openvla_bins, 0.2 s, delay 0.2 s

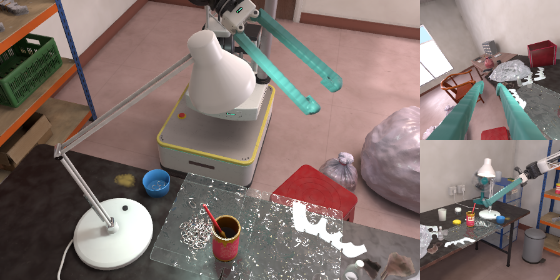R 275 -113 880, 72 70 -3, -70 71 -7, 54. Camera 1578, 0 -70 -72

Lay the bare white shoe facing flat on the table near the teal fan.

132 164 134 132 132 148 72
